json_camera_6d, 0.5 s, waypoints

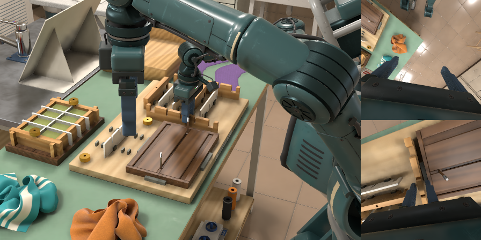R 23 -11 1562, -3 85 52, -42 47 -78, 24. L -82 -19 836, -3 85 52, 5 52 -85, 110. Base. Camera 867, 3 -85 -52
{"right": {"position": [0.023, -0.011, 1.562], "rotation": [0.907, 0.241, -0.346, -0.421, 0.466, -0.778], "gripper": 0.024}, "left": {"position": [-0.082, -0.019, 0.836], "rotation": [0.998, -0.004, 0.061, 0.054, 0.521, -0.852], "gripper": 0.110}, "base": [0.000, 0.000, 0.000]}

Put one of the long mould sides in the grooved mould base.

{"right": {"position": [0.023, -0.010, 1.562], "rotation": [0.907, 0.243, -0.345, -0.421, 0.466, -0.778], "gripper": 0.000}, "left": {"position": [-0.082, -0.019, 0.836], "rotation": [0.998, -0.004, 0.061, 0.054, 0.521, -0.852], "gripper": 0.110}, "base": [0.000, 0.000, 0.000]}
